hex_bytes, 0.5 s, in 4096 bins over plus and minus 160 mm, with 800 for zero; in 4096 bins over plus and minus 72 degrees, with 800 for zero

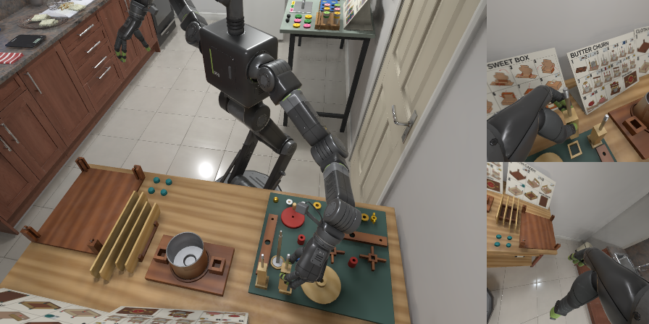R -470 604 1161, 0 100 0, -74 0 -67, 96, tips 15 -12 123, 21 106 124, 4 106 125, -13 107 122, -28 104 102. L 87 819 329, -48 87 13, 26 0 96, 20, tips 15 -28 124, 23 -63 125, 7 -63 125, -10 -41 57, -22 -41 51. Base. Camera 1042, -3 74 67, 100 4 0

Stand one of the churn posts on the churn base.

801809802800800800000800800800800800800800800800800800800800800800D466547378008027F4F19800800800800800800800800800800800800800800800800800800
